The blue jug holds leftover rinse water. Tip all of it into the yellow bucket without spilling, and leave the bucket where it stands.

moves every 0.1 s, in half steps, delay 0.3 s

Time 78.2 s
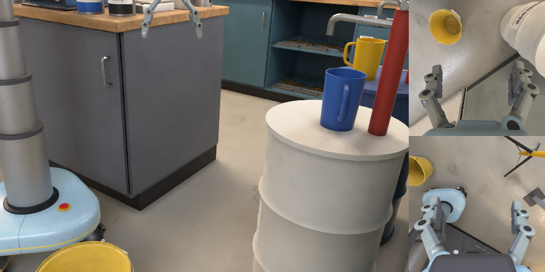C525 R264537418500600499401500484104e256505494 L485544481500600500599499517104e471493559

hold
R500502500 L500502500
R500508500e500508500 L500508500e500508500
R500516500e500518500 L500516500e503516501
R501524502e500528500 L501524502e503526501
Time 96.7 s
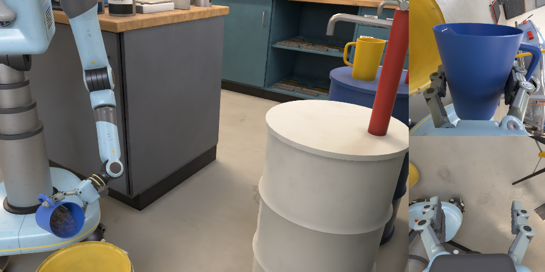C525 R264610418500600499401500484104e251580493 L398682483441534427449414501092e416596567

L505498496515502513500
L504496494515500513500
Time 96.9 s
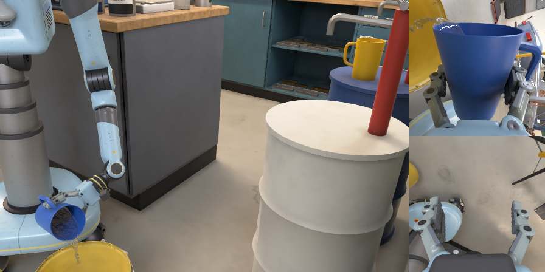C525 R264610418500600499401500484104e251580493 L398683483439535429454411496092e417596565

L505496496513500514500
L506496495513500514500
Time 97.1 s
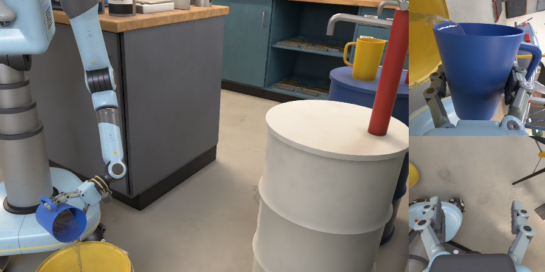C525 R264610418500600499401500484104e251580493 L399683482437536431458410491092e418596564

L506496495515500513500
L506496495516500515500
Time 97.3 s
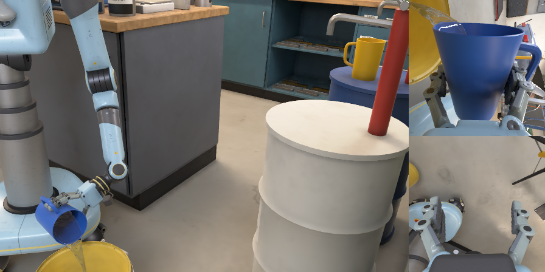C525 R264610418500600499401500484104e251580493 L399682482435537433463408486092e419597563

L506496495516500515500
L506494493516500515500
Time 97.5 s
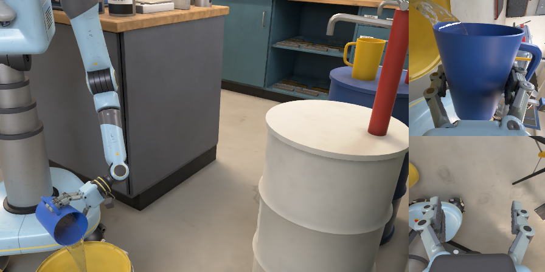C525 R264610418500600499401500484104e251580493 L400682481433536435468407481092e420597561

L505494491516500515500
L506494493516502515500
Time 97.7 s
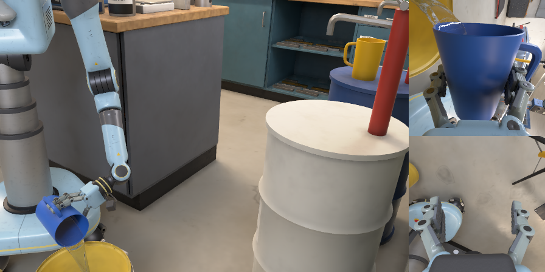C525 R264610418500600499401500484104e251580493 L401682481431536437473407475092e421597560

L506494495515502513500
L505496496513500509500
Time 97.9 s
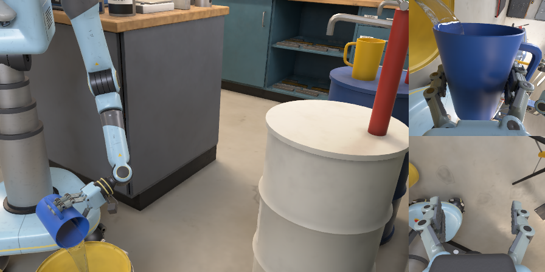C525 R264610418500600499401500484104e251580493 L401681480429536439478407470092e422597558

L504498498510500507500
L503498497504500505500
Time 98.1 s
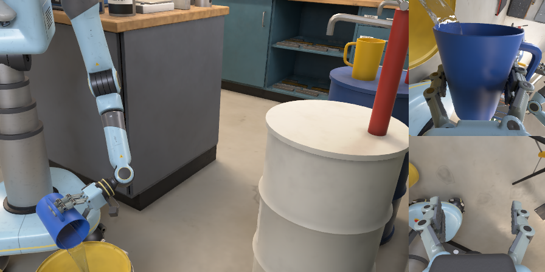C525 R264610418500600499401500484104e251580493 L402681479427536442483408465092e423597556

hold
L500498500
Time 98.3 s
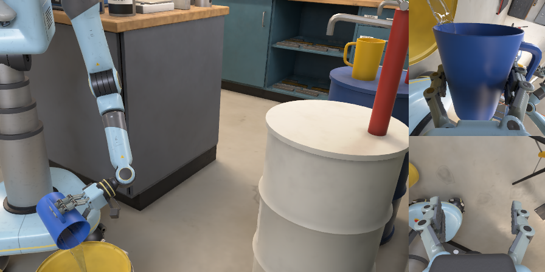C525 R264610418500600499401500484104e251580493 L402681478426536443486409460092e424596555

hold
hold
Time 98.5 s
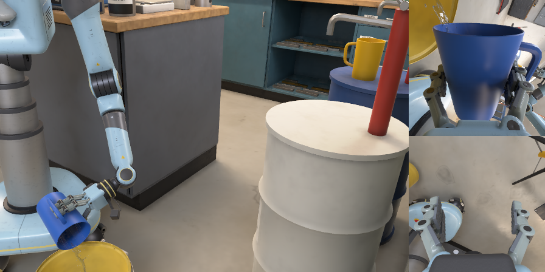C525 R264610418500600499401500484104e251580493 L403681478425536444488410459092e424596553

hold
hold
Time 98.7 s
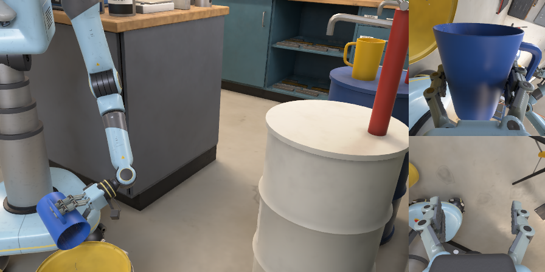C525 R264610418500600499401500484104e251580493 L402680478425536444488410459092e424596553

hold
L500498500501500502500
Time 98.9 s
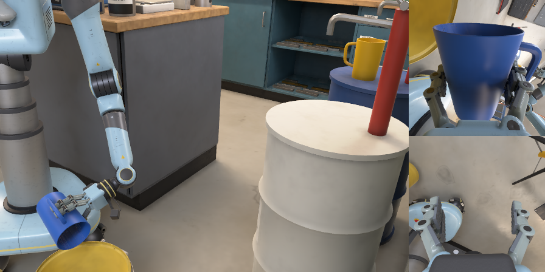C525 R264610418500600499401500484104e251580493 L402680478426536444488410459092e424596554

hold
hold
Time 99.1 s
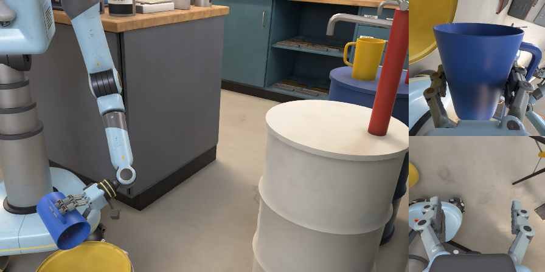C525 R264610418500600499401500484104e251580493 L402680478426536444488410459092e424596554

hold
hold
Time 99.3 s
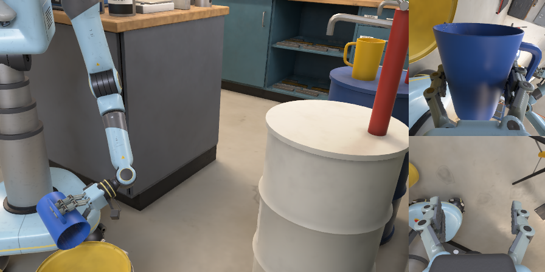C525 R264610418500600499401500484104e251580493 L402680478425535444488410459092e424596553

hold
hold
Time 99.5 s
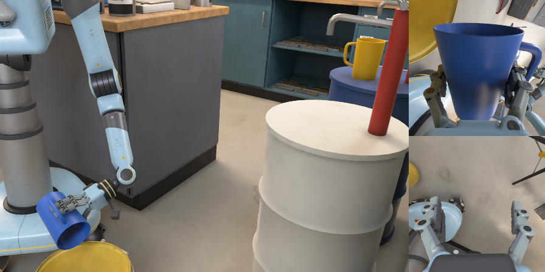C525 R264610418500600499401500484104e251580493 L402680478425535444488410459092e424596553

hold
hold
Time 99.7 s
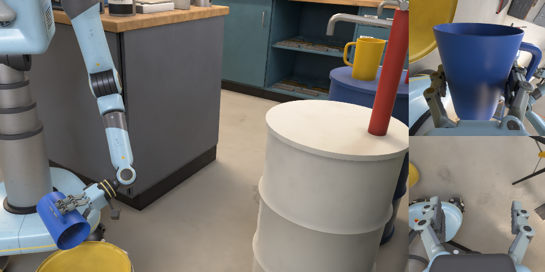C525 R264610418500600499401500484104e251580493 L402680478425535444488410459092e424596553

hold
hold
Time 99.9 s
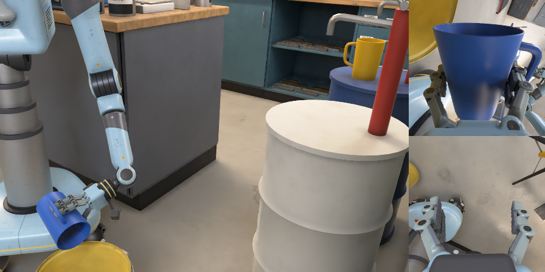C525 R264610418500600499401500484104e251580493 L403680478425535444488410459092e424596553

hold
hold
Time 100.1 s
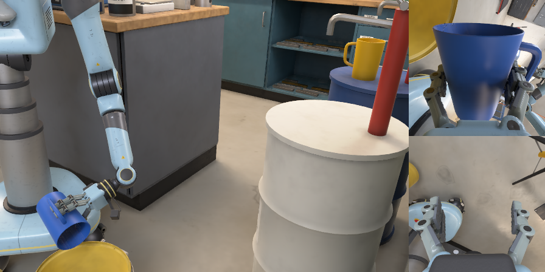C525 R264610418500600499401500484104e251580493 L403680478425535444488410459092e424596553

hold
hold
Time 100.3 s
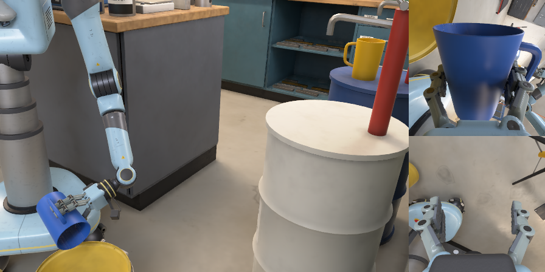C525 R264610418500600499401500484104e251580493 L403680478425535444488410459092e424596553

hold
hold
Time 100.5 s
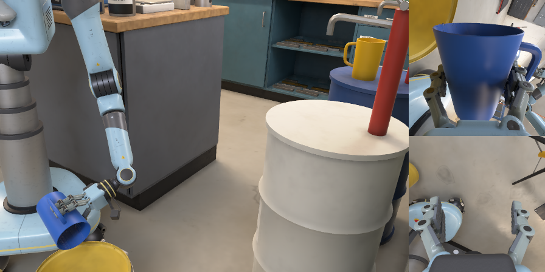C525 R264610418500600499401500484104e251580493 L402680478425535444488410459092e424596553

hold
hold
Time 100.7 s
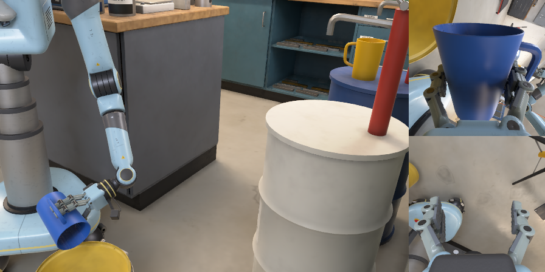C525 R264610418500600499401500484104e251580493 L402680478425535444488410459092e424596553

hold
hold
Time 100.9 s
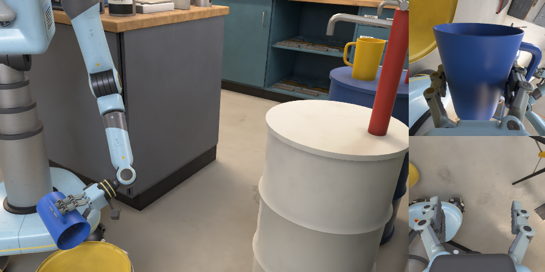C525 R264610418500600499401500484104e251580493 L402680478425535444488410459092e424596553

hold
hold
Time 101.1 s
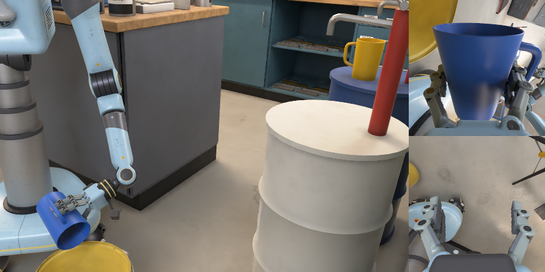C525 R264610418500600499401500484104e251580493 L402680478425535444488410459092e424596553

hold
hold
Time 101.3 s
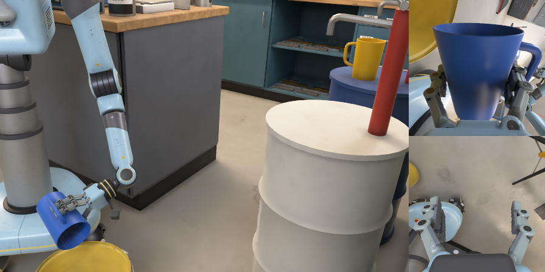C525 R264610418500600499401500484104e251580493 L402680478425535444488410459092e424596553

hold
hold
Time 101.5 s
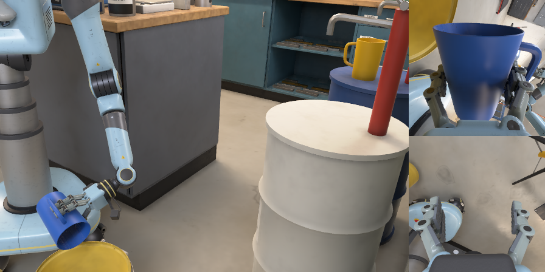C525 R264610418500600499401500484104e251580493 L402680478425535444488410459092e424596553

hold
hold
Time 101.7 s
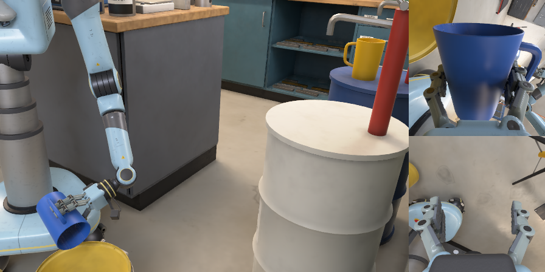C525 R264610418500600499401500484104e251580493 L402680478425535444488410459092e424596553

hold
hold
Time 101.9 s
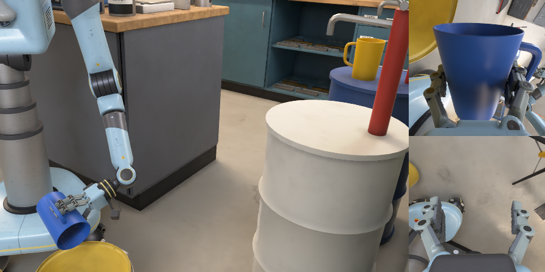C525 R264610418500600499401500484104e251580493 L402680478425535444488410459092e424596553

hold
hold
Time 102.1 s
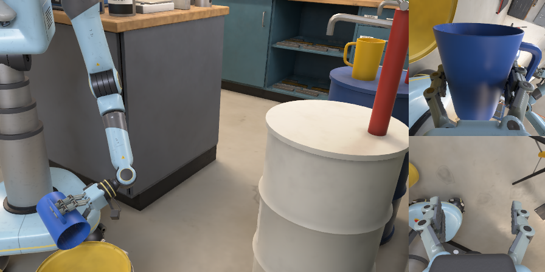C525 R264610418500600499401500484104e251580493 L402680478425535444488410459092e424596553

L499500503497500497500
L497502503495500494500
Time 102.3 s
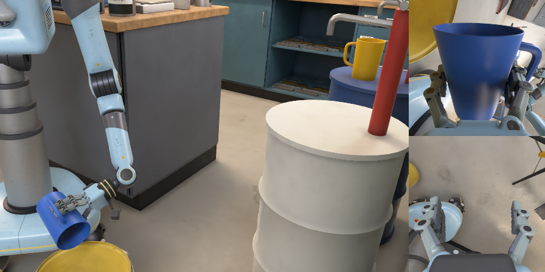C525 R264610418500600499401500484104e251580493 L402680478425535444488410459092e424596553

L495502504490500492500
L494502505483500488500
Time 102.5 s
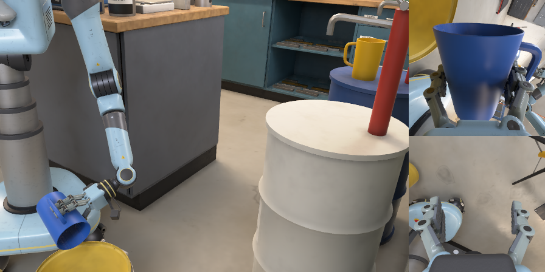C525 R264610418500600499401500484104e251580493 L403680478425535444488410459092e424596553

L493506510478500481500
L492506510477498478500
